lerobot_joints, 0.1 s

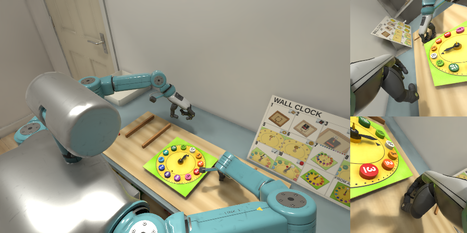R joints 105 46 -118 109 48 -40 61, 547 -169 10, 0 0 -100, 91 42 0, 2, tips 18 34 106, 18 58 108, 7 44 71. L joints 100 30 -89 71 106 -57 -29, 627 101 125, 0 0 -100, -42 91 0, 21, tips 17 -22 106, 17 -72 108, 6 -43 74. Torso joints 226. Base. Camera -8 -421 801, 58 52 -62, 64 -77 -4
{"right_j1.pos": 105.3, "right_j2.pos": 45.7, "right_j3.pos": -118.1, "right_j4.pos": 108.6, "right_j5.pos": 48.3, "right_j6.pos": -40.0, "right_j7.pos": 61.2, "right_grip.pos": 3, "right_thumb_x.pos": 17.7, "right_thumb_y.pos": 33.6, "right_thumb_z.pos": 105.8, "right_index_x.pos": 18.3, "right_index_y.pos": 58.1, "right_index_z.pos": 107.7, "right_middle_x.pos": 6.6, "right_middle_y.pos": 44.1, "right_middle_z.pos": 70.7, "left_j1.pos": 100.5, "left_j2.pos": 29.5, "left_j3.pos": -88.8, "left_j4.pos": 70.7, "left_j5.pos": 106.3, "left_j6.pos": -56.8, "left_j7.pos": -29.3, "left_grip.pos": 21, "left_thumb_x.pos": 17.0, "left_thumb_y.pos": -22.0, "left_thumb_z.pos": 106.3, "left_index_x.pos": 16.8, "left_index_y.pos": -71.9, "left_index_z.pos": 107.8, "left_middle_x.pos": 5.9, "left_middle_y.pos": -43.3, "left_middle_z.pos": 74.4, "t1.pos": 225.8, "forward.pos": 0.0, "left.pos": 0.0, "turn_left.pos": 0.0}

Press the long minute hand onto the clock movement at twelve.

{"right_j1.pos": 108.0, "right_j2.pos": 45.6, "right_j3.pos": -119.3, "right_j4.pos": 109.5, "right_j5.pos": 50.3, "right_j6.pos": -40.3, "right_j7.pos": 61.2, "right_grip.pos": 0, "right_thumb_x.pos": 18.8, "right_thumb_y.pos": 40.6, "right_thumb_z.pos": 102.6, "right_index_x.pos": 19.6, "right_index_y.pos": 50.0, "right_index_z.pos": 103.6, "right_middle_x.pos": 6.6, "right_middle_y.pos": 44.1, "right_middle_z.pos": 68.5, "left_j1.pos": 100.4, "left_j2.pos": 29.5, "left_j3.pos": -88.8, "left_j4.pos": 70.6, "left_j5.pos": 106.3, "left_j6.pos": -56.8, "left_j7.pos": -29.5, "left_grip.pos": 22, "left_thumb_x.pos": 17.0, "left_thumb_y.pos": -21.9, "left_thumb_z.pos": 106.3, "left_index_x.pos": 16.7, "left_index_y.pos": -72.1, "left_index_z.pos": 107.8, "left_middle_x.pos": 5.9, "left_middle_y.pos": -43.3, "left_middle_z.pos": 74.9, "t1.pos": 226.4, "forward.pos": 0.0, "left.pos": 0.0, "turn_left.pos": 0.0}
